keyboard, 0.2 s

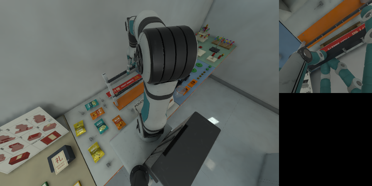R -32 446 565, 0 100 2, -67 -1 74, 4, tips 0 -10 146, 89 -29 145, 6 8 146, -6 8 146, -90 -29 145. Base. Camera 863, 0 82 57, 100 0 0

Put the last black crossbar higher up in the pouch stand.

> a5 w7 x1
